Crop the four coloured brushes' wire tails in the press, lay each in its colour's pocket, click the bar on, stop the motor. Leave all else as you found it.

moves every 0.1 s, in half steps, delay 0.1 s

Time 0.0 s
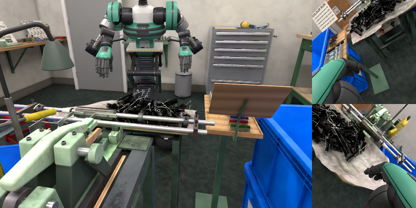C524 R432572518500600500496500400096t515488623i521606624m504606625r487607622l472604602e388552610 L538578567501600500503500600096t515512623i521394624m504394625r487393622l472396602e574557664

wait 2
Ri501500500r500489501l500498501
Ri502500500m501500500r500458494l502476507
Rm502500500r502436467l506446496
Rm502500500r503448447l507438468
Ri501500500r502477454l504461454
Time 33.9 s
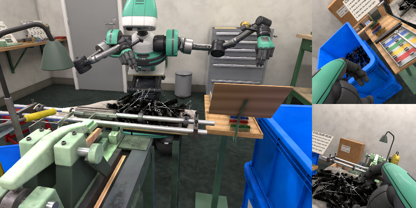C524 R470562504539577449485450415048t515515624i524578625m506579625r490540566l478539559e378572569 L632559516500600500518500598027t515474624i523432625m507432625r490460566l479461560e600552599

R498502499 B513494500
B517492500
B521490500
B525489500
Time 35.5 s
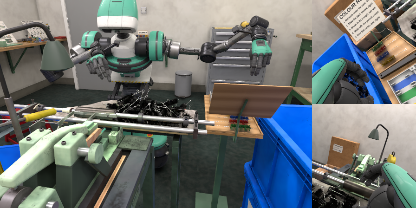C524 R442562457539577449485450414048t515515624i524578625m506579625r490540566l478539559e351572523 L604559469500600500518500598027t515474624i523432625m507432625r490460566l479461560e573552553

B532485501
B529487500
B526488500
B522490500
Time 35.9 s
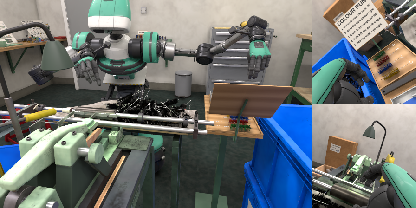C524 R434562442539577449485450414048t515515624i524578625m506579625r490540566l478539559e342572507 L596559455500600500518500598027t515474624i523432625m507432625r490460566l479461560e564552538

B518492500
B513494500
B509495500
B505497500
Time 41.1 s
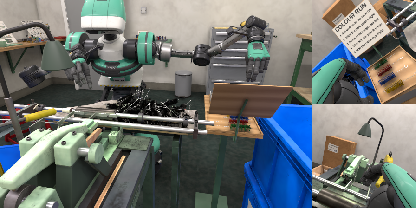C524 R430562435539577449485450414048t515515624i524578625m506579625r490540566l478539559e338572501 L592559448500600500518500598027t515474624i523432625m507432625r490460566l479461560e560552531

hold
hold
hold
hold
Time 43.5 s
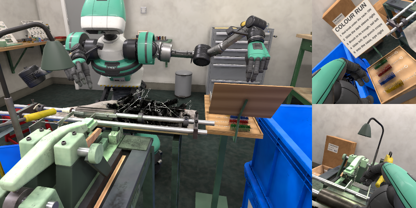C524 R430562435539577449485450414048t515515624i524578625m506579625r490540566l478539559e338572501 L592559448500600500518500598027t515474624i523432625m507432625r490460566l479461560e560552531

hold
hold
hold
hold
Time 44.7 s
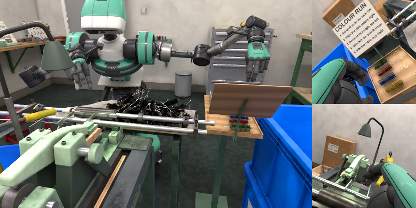C524 R430562435539577449485450414048t515515624i524578625m506579625r490540566l478539559e338572501 L592559448500600500518500598027t515474624i523432625m507432625r490460566l479461560e560552531

hold
hold
hold
hold
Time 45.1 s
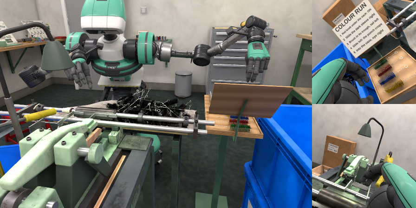C524 R430562435539577449485450414048t515515624i524578625m506579625r490540566l478539559e338572501 L592559448500600500518500598027t515474624i523432625m507432625r490460566l479461560e560552531

hold
hold
R499520495496502502500 L492510486
R496544488490504506500 L482524471497500501500
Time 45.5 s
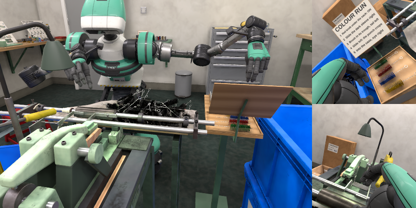C524 R429562435539576448485450415048t515515624i524578625m506579625r490540566l478539559e338573502 L591559447500600500518500598027t515474624i523432625m507432625r490460566l479461560e560551531

R491564480486506508500 L474540454
R490572478484506507500e494532522 L466550440495498501500
R496566479487506506500e500526516 L463554434493498500500
R502550480491504504500 L462558431492498502500
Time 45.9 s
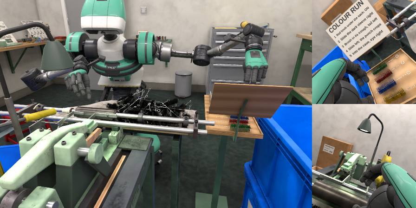C524 R428576430532573440485441421048t515515624i524578625m506579625r490540566l478539559e337579506 L585568437500600498517502599027t515474624i523432625m507432625r490460566l479461560e560552530

R508536479 L465554430
R509532477 L464552432493500500500
R510526476 L468540444493500500500
R510522480 L479530462
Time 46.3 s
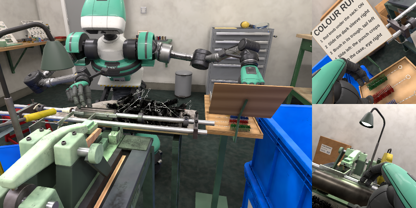C524 R429584426531572437485439422048t515515624i524578625m506579625r490540566l478539559e340582506 L578580422499600494517506598027t515474624i523432625m507432625r490460566l479461560e557559522

R506512490 L491512480
R502508497500500500500 L497504493498500499500
hold
hold
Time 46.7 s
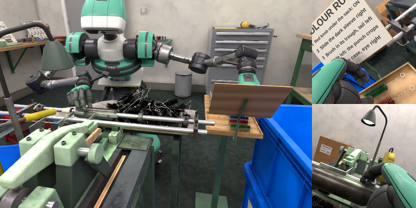C524 R430585424531571436485438423048t515515624i524578625m507579625r490540566l478539559e341583505 L576582419499600493516507598027t515474624i523432625m507432625r490460566l479461560e555560520

hold
Rm499499501
hold
Rt500502500i500499500m499500501 L500500500
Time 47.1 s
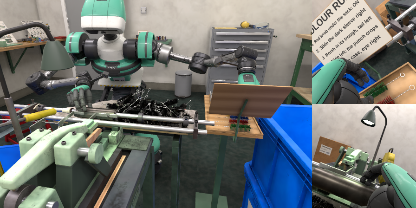C524 R430585424531571436485437423048t515515624i524578625m507579625r490540566l478539559e341583505 L576582419499600493516507598027t515474624i523432625m507432625r490460566l479461560e555560520

Rt500505500i500495500
Rm500501500
Rt499504500i500495500
Rt499499500i500496500
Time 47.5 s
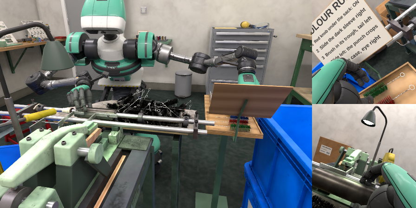C524 R430585424531571436485437424044t516518624i524575625m506579625r490540566l478539559e341583505 L576582419499600493516508598027t515474624i523432625m507432625r490460566l479461560e556560520

Rt500499500i500501500
Rt500505499i499498499m500498500
Rt500508499i499497499m500497500r500500498l501501498
Rr500500497
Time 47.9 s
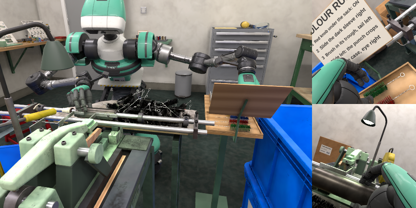C524 R430585424531571436484438423043t515519624i524573625m507579624r490540566l478539559e341583505 L576582419499600493516507598027t515474624i523432625m507432625r490460566l479461560e556560520

R491506499l501500497
R478506501r500500497l500500498
R470506503m499497500r500501498e474490512
R467506504r500501498l500501499
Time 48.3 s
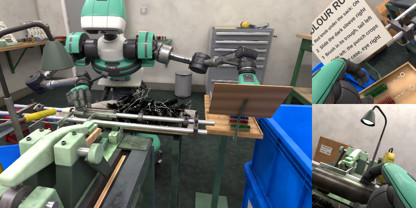C524 R429586424531571436485438423042t516520624i524573625m507579625r490540563l479539556e340583506 L576582419499600493516507598027t515474624i523432625m507432625r490460566l479461560e556560520

R477506503
hold
R497506498
hold
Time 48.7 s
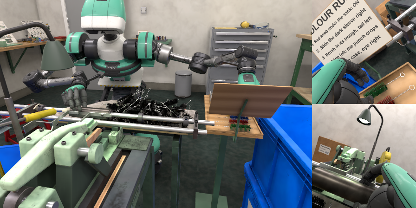C524 R425586425531570436485437424042t515520624i524573625m507579625r490541561l479540555e336581508 L576582419499600493516508598027t515474624i523432625m507432625r490460566l479461560e556560520

hold
hold
hold
hold
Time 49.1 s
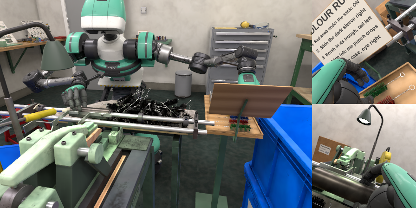C524 R425586425531571436485437423042t515520624i523573625m507579625r490541561l479540555e336581508 L576582419499600493516508598027t515474624i523432625m507432625r490460566l479461560e556560520

hold
hold
hold
L500514493
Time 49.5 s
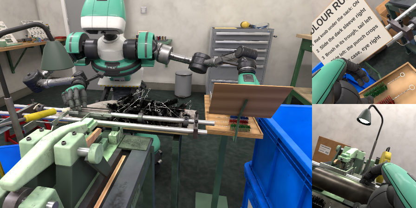C524 R425586425531571436485437423042t515520624i523573625m507579625r490541561l479540555e336581508 L576582419499600493516507598027t515474624i523432625m507432625r490460566l479461560e556560520

L498530487
L499542483
L500546484
L500540488
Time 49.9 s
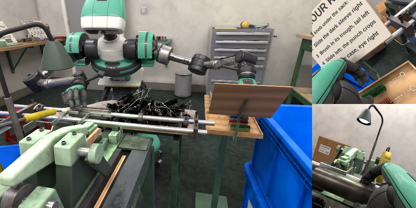C524 R425586425531571436485437423042t515520624i523573625m507579625r490541561l479540555e336581508 L576588417499600493516507598027t515474624i523432625m507432625r490460566l479461560e554562519

L500532496
L500524500
L500520500
L498512499
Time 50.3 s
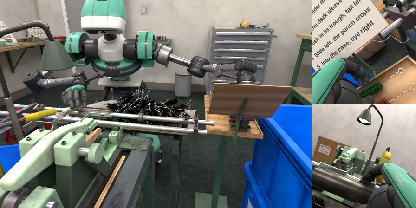C524 R425586425531571436485437423042t515520624i523573625m507579625r490541561l479540555e336581508 L576596415499600493516507598027t515474624i523432625m507432625r490460566l479461560e554565518

hold
hold
hold
Li501500500
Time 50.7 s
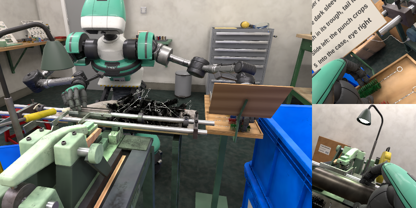C524 R425586425531571436485437423042t515520624i523573625m507579625r490541561l479540555e336581508 L576596415499600492516508598027t515474624i523432625m507432625r490460566l479461560e553566518

Li501500501
hold
hold
hold
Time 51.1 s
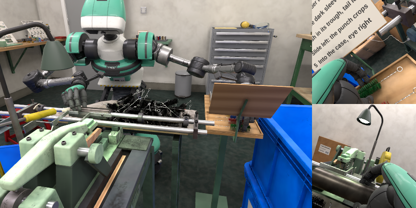C524 R425586425531571436485437423042t515520624i523573625m507579625r490541561l479540555e336581508 L576596415499600492516508598027t515475624i524433626m507432625r490460566l479461560e554566519

hold
Lt500499500i500502500m500501500
Lt500495500i500506500m500505500
hold
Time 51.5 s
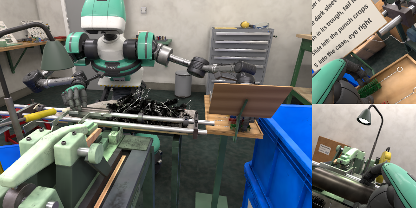C524 R425586425531571436485437423042t515520624i523573625m507579625r490541561l479540555e336581508 L576596415499600492516508598026t515474624i524433626m507433625r490460566l479461560e554565518

L500504500t500495500i500507499m500505500
Lt500499500i500503499m499500500
Lt500494498i499504498m499502499r500500499l500500499
Lt501489497i499505498m499503498r500500497l501500497
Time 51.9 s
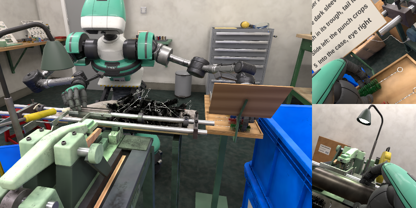C524 R425586425531571436485437423042t515520624i523573625m507579625r490541561l479540555e336581508 L576596415499600492516508598021t515472625i524437626m506436625r490460566l479461560e553566518

Lt501487496i499506498m500505498
Lr500500497
L501486503t501489497r500500497l501500497
L502464508i499507498
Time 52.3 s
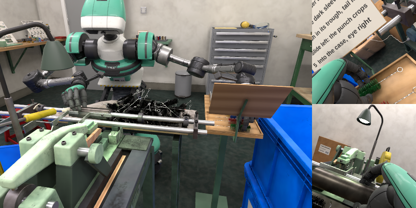C524 R425586425531571436485437423042t515520624i523573625m507579625r490541561l479540555e336581508 L576596415499600493516507598019t515471624i524437625m506436625r490460563l479461557e553566519

L496444514r500500497
L486436520502500501500r500499497l500500498
L466432526504500500500
L442430531505502499500
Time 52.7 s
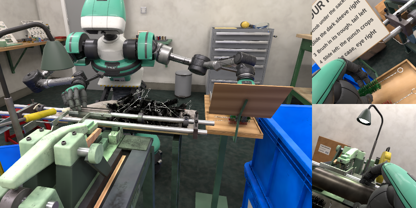C524 R425586425531571436485437423042t515520624i523573625m507579625r490541561l479540555e336581508 L575586418499600493516507598019t515471624i524437625m506436625r490460560l479461554e555562521

L426432535505502499500r500499498l500499498
L421432535507502500500e514460532
L418434532507502500500e508466514
L414434528507504500500r499499499l500499499e501482498
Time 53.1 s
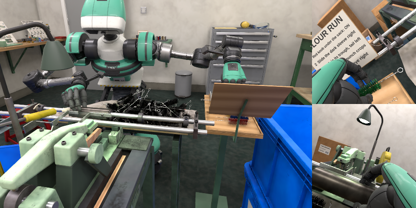C524 R425586425531571436485437423042t515520624i523573625m507579625r490541561l479540555e336581508 L561572425500600497517503598019t515471624i524437625m506436625r490459557l479460552e559554528

L406452514504502498500e493508477
L397472497501502494500e483528455
L390488481501502491500
L389494476499500490500
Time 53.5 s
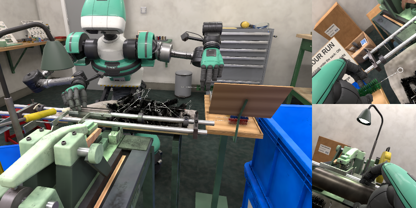C524 R425586425531571436485437423042t515520624i523573625m507579625r490541561l479540555e336581509 L541561428503600499519500598019t515471624i524437625m506436625r490458556l478459551e558554524

L388496473497500489500
L390498474497500489500
L387498475497502489500
L389498476497502489500
